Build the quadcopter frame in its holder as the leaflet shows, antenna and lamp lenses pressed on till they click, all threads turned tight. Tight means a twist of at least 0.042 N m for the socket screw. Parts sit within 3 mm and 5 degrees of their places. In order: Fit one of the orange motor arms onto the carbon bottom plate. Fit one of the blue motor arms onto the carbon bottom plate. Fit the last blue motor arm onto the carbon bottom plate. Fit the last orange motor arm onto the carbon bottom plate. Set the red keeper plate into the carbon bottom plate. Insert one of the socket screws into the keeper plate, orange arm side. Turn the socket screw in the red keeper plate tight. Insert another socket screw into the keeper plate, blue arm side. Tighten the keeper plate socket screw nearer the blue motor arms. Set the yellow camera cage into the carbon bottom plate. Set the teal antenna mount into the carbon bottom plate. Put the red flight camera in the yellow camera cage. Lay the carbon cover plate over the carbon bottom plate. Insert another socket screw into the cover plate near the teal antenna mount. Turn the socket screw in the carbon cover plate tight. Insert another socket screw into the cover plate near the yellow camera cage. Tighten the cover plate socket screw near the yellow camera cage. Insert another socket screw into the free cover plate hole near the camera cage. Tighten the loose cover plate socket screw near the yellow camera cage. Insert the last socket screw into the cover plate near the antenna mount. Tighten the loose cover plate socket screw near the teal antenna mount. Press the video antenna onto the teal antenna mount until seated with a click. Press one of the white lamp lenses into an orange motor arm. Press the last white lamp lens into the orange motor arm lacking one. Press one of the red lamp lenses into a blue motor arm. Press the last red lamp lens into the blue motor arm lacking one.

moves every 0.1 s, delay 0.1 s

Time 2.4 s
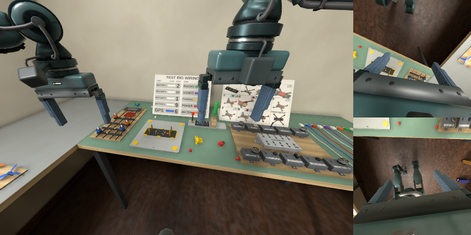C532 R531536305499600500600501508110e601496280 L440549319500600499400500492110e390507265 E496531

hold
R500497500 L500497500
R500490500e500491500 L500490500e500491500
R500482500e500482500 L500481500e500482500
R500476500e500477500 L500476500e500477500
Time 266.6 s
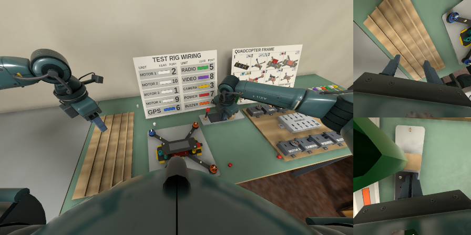C548 R565618355522597513550500413005e607552297 L432588316500600500581501442062e377526266 E500548

R500493500
R500488500500499500500
R499485500
R499483499500499500500
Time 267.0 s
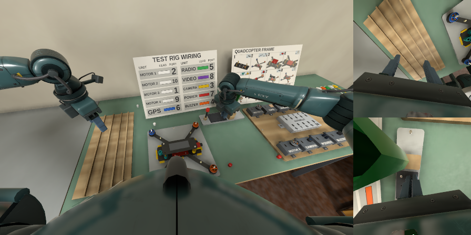C548 R565614355522597513550500414005e607551297 L432588316500600500581501442062e377526266 E500548

R498484498500497500500
R494487495500490500500
R488490491500483500500
R485491488500479500500
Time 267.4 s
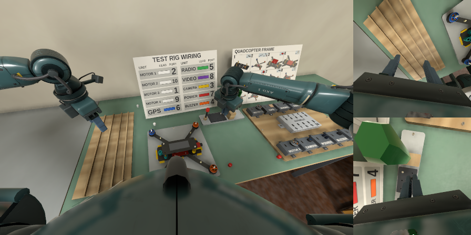C548 R564608354521597515558500419005e608548297 L432588316500600500581501442062e377526266 E500548

R483492486500477500500
R477494482500469500500
R469497476500458500500
R465499472500453500500
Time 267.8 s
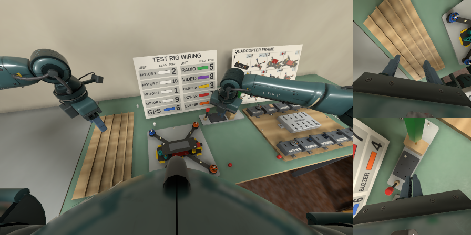C548 R555605347514596522585500448005e611547295 L432588316500600500581501442062e377526266 E500548

R464500471499452500500e503495498
R464499471499452500500
R464499470499452500500
R464499469500453501500
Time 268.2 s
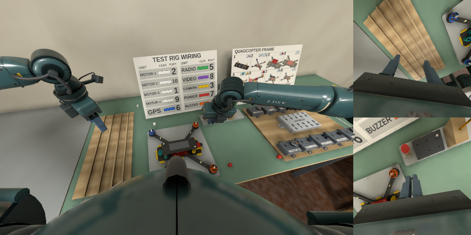C548 R540605335497597526599500514005e612545294 L432588316500600500581501442062e377526266 E500548

R465499470500453501500
R467499471500454500500
R469500472500456500500
R475499477500465500500
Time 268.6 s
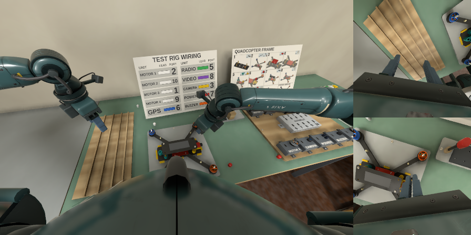C548 R525605321480597517563500578005e609546297 L432588316500600500581501442062e377526266 E500548

R483500484500476500500
R491500491500488500500
hold
hold
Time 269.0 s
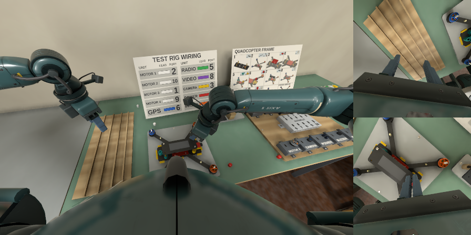C548 R520605316477597512544500590005e607546299 L432588316500600500581501442062e377526266 E500548

R500500501500500500500
hold
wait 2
R501501500
R501503501
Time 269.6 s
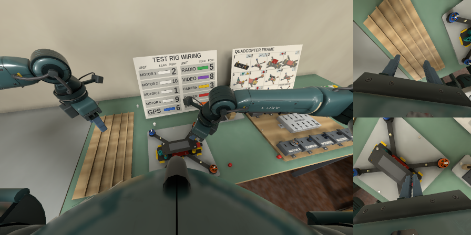C548 R520605317477597512544500590005e607546299 L432588316500600500581501442062e377526266 E500548

R501505501
R500506501
R500506501
R500506500
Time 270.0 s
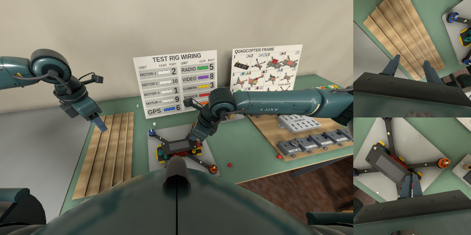C548 R520607317477597512544500590005e607547298 L432588316500600500581501442062e377526266 E500548

R500505500
hold
hold
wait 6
R500500501500500500510
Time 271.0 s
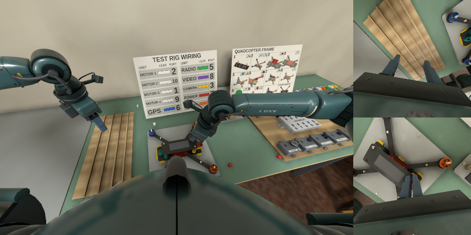C548 R520608317477597512544500590005e607548298 L432588316500600500581501442062e377526266 E500548

R500500501500500500507
R500500500
hold
R500500499499499498500
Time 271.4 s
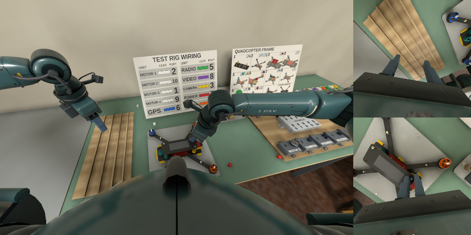C548 R520608317477597512544500590012e607548298 L432588316500600500581501442062e377526266 E500548

R500500500498496494500
R500500500496494490500
R500500500495494488500
R500500500495494488500
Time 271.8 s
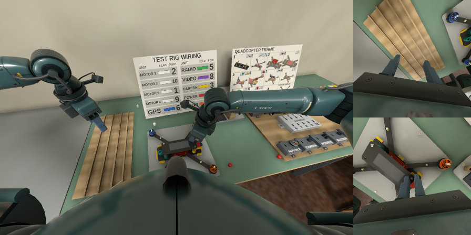C548 R520608317484598508540499592012e603546301 L432588316500600500581501442062e377526266 E500548

R500499500495493489500
R500500500496495491500
R500500500
hold
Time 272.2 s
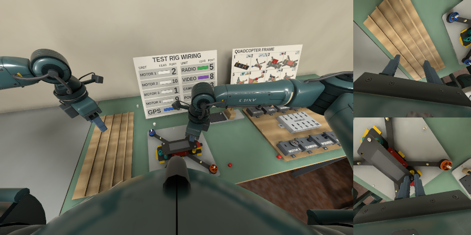C548 R520608317499600500532500595012e594544306 L432588316500600500581501442062e377526266 E500548

hold
R500500500500524500488
R500500500500549500500
R500500500500562500500
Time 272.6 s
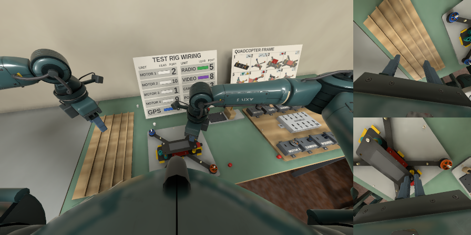C548 R520608317500600500542500591007e594544306 L432588316500600500581501442062e377526266 E500548

R500500500500564500500
R500500500500564500500
R500500500500562500500e500501500
R500500500500562500500
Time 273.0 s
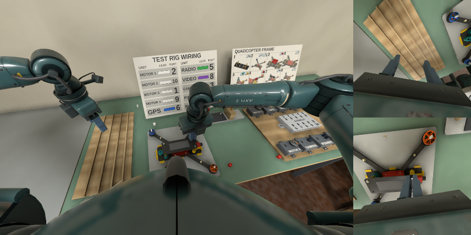C548 R520608317500600500597500524005e594546306 L432588316500600500581501442062e377526266 E500548

R500500500500563500500
R500500500500564500500
R500500500500563500500
R500500500500563500500
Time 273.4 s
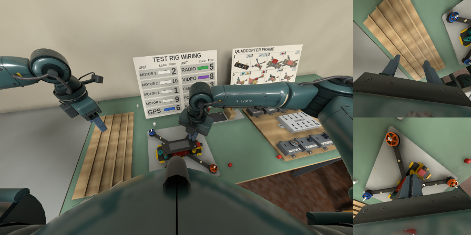C548 R520608317500600500580500440005e594547306 L432588316500600500581501442062e377526266 E500548

R500500500500563500500e499502500
R500500500500563500500
R500500500500563500500
R500500500500563500500
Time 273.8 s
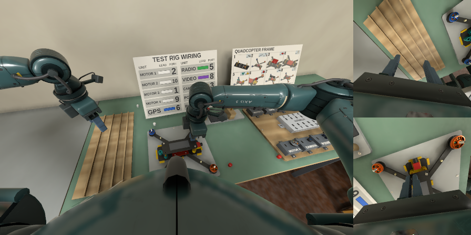C548 R520608317500600500503500400005e594549306 L432588316500600500581501442062e377526266 E500548

R500500500500564500500
R500500500500563500500
R500500500500562500500
R499500500500562500500e501504499
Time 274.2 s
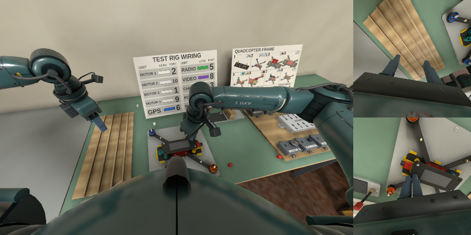C548 R520608317500600500423500436005e594552305 L432588316500600500581501442062e377526266 E500548

R499500500500562500500
R499500500500563500500
R500500500500563500500
R500500500500563500500
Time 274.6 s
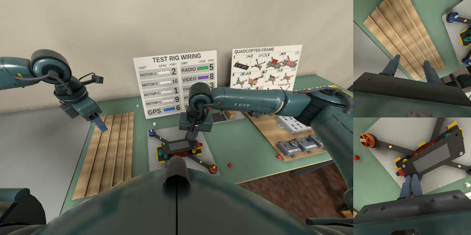C548 R520609317500600500402500520005e594555305 L432589317500600500581501442062e377526266 E500548

R500500500500563500500e500505499
R500500500500562500500
R500500501500558500500
R500500501500537500500
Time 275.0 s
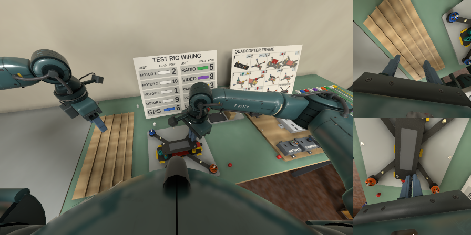C548 R520609317500600500454500589005e594557304 L432589316500600500581501442062e377526266 E500548

R500500501500516500500
hold
hold
R500500500500475500510
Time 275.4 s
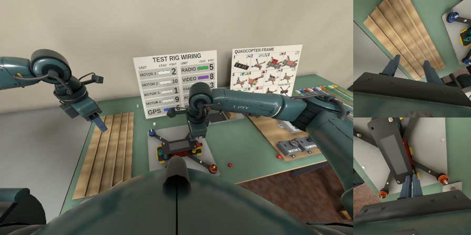C548 R520609317500600500487500599005e594559304 L432589317500600500581501442062e377526266 E500548

R500500500501450500507
R500500500500437500500
R500500500500437500500
R500500500500437500500
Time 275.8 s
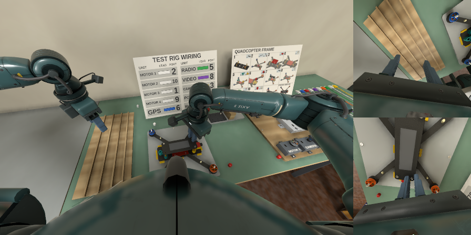C548 R520608317500600500436500577012e594557304 L432589316500600500581501442062e377526266 E500548

R500500500500438500500
R500500500500437500500e500490502
R500500500500437500500
R500499500500437500500
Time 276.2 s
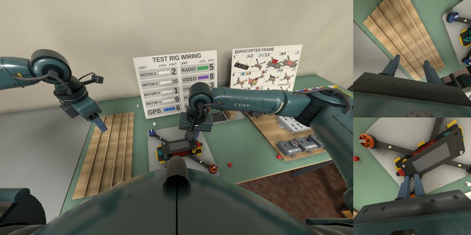C548 R520609317500600500400500499012e594554305 L432589316500600500581501442062e377526266 E500548

R500500500500437500500
R500500500500437500500
R500500500500437500500
R500500500500438500500
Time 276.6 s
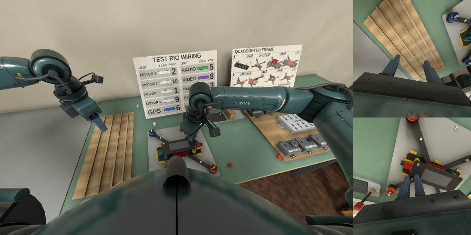C548 R520608317500600500439500421012e594551305 L432589316500600500581501442062e377526266 E500548

R500500500500438500500
R500500500500438500500
R500500500500437500500
R500500500500436500500
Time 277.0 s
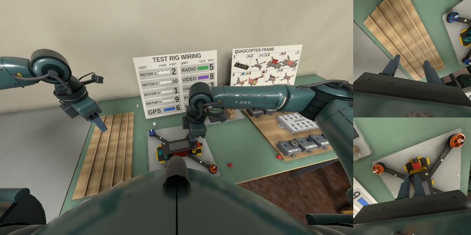C548 R520608317500600500522500402012e594549306 L432588316500600500581501442062e377526266 E500548

R500500500500436500500
R500500500500437500500e500491501
R500500500500438500500
R500500500500438500500
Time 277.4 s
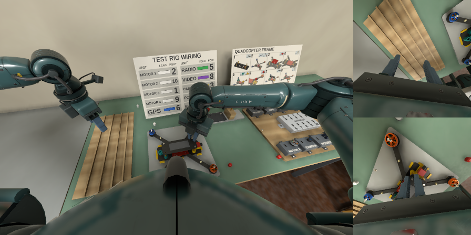C548 R520608317500600500590500457012e594547306 L432588316500600500581501442062e377526266 E500548

R500500500500437500500
R500500500500437500500
R500500500500437500500
R500500500500438500500
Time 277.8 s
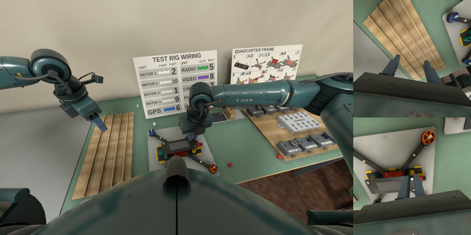C548 R520608317500600500590500543012e594545306 L432588316500600500581501442062e377526266 E500548

R500500500500446500488
R500500500500486500500
R500500500500532500500
R500500500500557500500
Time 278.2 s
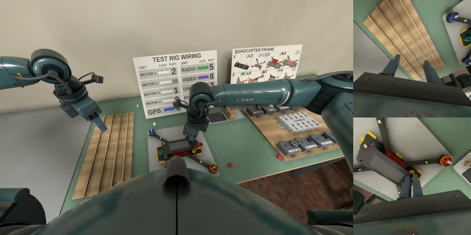C548 R520608317500600500548500588006e594544306 L432588316500600500581501442062e377526266 E500548

R500500500500563500500e500501500
R500500500500564500500
R500500500500563500500
R500500500499563500500
